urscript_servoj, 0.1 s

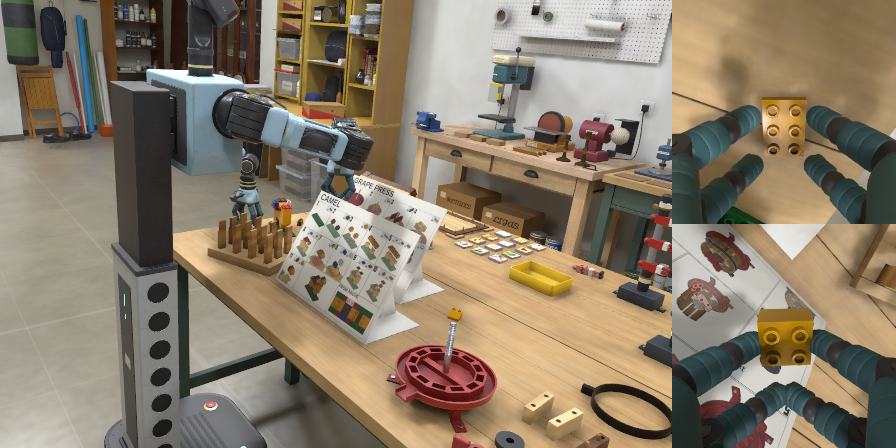R joints 73 18 -81 82 73 -92 -74, 500 -37 1000, 0 0 -100, -72 70 0, 25, tips 18 -19 130, 19 22 131, -19 6 126, -19 -4 126. L joints 54 67 -96 98 68 -55 -29, 384 351 809, 0 0 -100, -39 92 0, 28, tips 19 22 131, 19 -22 131, -19 -22 131, -19 22 131. Torso joints 806. Base. Camera -543 -1379 1501, 58 75 -33, 80 -59 7
servoj([1.2784, 0.3122, -1.4069, 1.4230, 1.2789, -1.5981, -1.2860]) # right
rq_move(199) # right
set_thumb([0.018, -0.019, 0.130]) # right
set_index([0.019, 0.022, 0.131]) # right
set_middle([-0.019, 0.006, 0.126]) # right
set_ring([-0.019, -0.004, 0.126]) # right
servoj([0.9490, 1.1747, -1.6696, 1.7032, 1.1860, -0.9536, -0.5068]) # left
rq_move(192) # left
set_thumb([0.019, 0.022, 0.131]) # left
set_index([0.019, -0.022, 0.131]) # left
set_middle([-0.019, -0.022, 0.131]) # left
set_ring([-0.019, 0.022, 0.131]) # left
set_torso([0.806])
set_base([0.000, 0.000, 0.0000])

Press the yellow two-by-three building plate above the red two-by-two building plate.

servoj([1.2783, 0.3117, -1.4070, 1.4217, 1.2792, -1.5980, -1.2868]) # right
rq_move(232) # right
set_thumb([0.018, 0.006, 0.119]) # right
set_index([0.020, -0.019, 0.107]) # right
set_middle([-0.019, -0.016, 0.112]) # right
set_ring([-0.019, 0.017, 0.112]) # right
servoj([0.9336, 1.1539, -1.6733, 1.6737, 1.1780, -0.9336, -0.5066]) # left
set_thumb([0.019, 0.021, 0.131]) # left
set_base([0.000, 0.000, 0.0003])
